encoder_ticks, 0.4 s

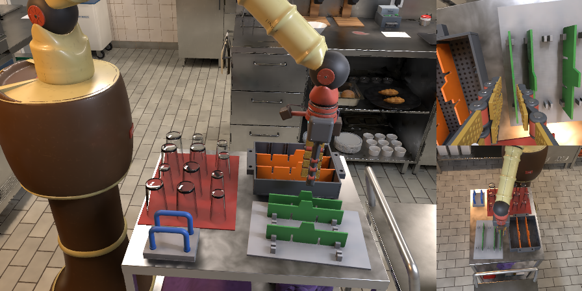R joints 25 49 21 58 0 51 -12, 711 -311 120, 0 0 -100, -22 -98 0, 22. Torso joints 415. Base. Camera 460 -1072 699, 2 84 -54, 100 -2 0
2328,2606,2291,2712,2049,2630,1911,22,415,0,0,2048

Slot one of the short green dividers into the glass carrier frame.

2331,2611,2290,2707,2046,2631,1879,22,415,0,0,2048
